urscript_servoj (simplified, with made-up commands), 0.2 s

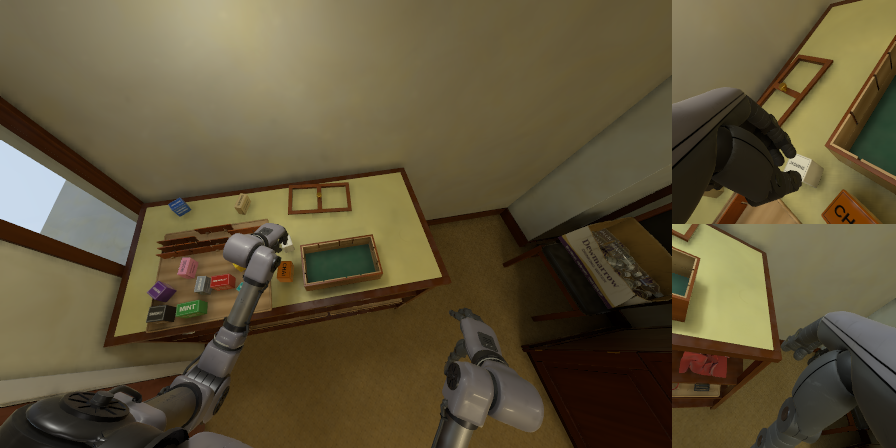R joints -18 0 137 0 -82 0, 350 -270 1103, 0 0 -100, 100 0 0, 96, tips 15 -12 123, 26 105 124, 5 106 125, -16 106 122, -40 102 103. L joints -6 8 115 4 -72 6, 445 306 1049, 0 0 -100, -100 -4 0, 13, tips 15 -33 124, 22 -61 125, 5 -61 125, -11 -40 66, -27 -37 60. Torso joints 688. Base. Camera 221 22 1783, 44 16 -88, 34 -94 0
right: servoj([-0.3176, -0.0015, 2.3964, 0.0008, -1.4343, -0.0006])
right: rq_move(0)
right: set_thumb([0.015, -0.012, 0.123])
right: set_index([0.026, 0.105, 0.124])
right: set_middle([0.005, 0.106, 0.125])
right: set_ring([-0.016, 0.106, 0.122])
right: set_little([-0.040, 0.102, 0.103])
left: servoj([-0.1001, 0.1323, 2.0054, 0.0762, -1.2584, 0.1031])
left: rq_move(220)
left: set_thumb([0.015, -0.033, 0.124])
left: set_index([0.022, -0.061, 0.125])
left: set_middle([0.005, -0.061, 0.125])
left: set_ring([-0.011, -0.040, 0.066])
left: set_little([-0.027, -0.037, 0.060])
set_torso([0.688])
set_base([0.000, 0.000, 0.0000])

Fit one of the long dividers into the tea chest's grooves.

right: servoj([-0.3173, -0.0040, 2.3959, -0.0014, -1.4341, -0.0029])
left: servoj([-0.1599, 0.3404, 1.9767, 0.1846, -1.1669, 0.2656])
left: set_thumb([0.015, -0.032, 0.124])
set_base([0.000, 0.000, 0.0002])
